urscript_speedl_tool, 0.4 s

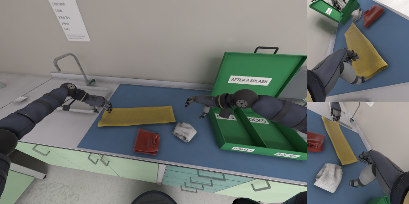R 220 415 372, -15 98 15, -69 -21 69, 76, tips 15 1 124, 21 93 125, 4 92 125, -13 93 122, -27 91 108. L -331 508 453, 4 99 14, -100 5 -3, 68, tips 15 -6 125, 21 -88 126, 4 -88 125, -12 -89 122, -28 -89 109. Base. Head -6 43. Camera 1477, 0 68 73, 100 0 0

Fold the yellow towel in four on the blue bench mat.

speedl(in_tool([0.008, -0.015, -0.007, -0.01, 0.00, -0.06]), a=5) # right
rq_move(43) # right
set_thumb([0.000, 0.000, 0.000]) # right
set_index([0.000, 0.000, 0.000]) # right
set_middle([0.000, 0.000, 0.000]) # right
set_ring([0.000, 0.000, 0.000]) # right
set_little([0.000, 0.000, 0.000]) # right
speedl(in_tool([0.006, 0.002, 0.005, 0.04, 0.04, -0.09]), a=5) # left
rq_move(73) # left
set_thumb([0.000, 0.000, 0.000]) # left
set_index([0.000, 0.000, 0.000]) # left
set_middle([0.000, 0.000, 0.000]) # left
set_ring([0.000, 0.000, 0.000]) # left
set_little([0.000, 0.000, 0.000]) # left
set_base([0.000, 0.000, 0.000])
set_head([0.00, 0.00])
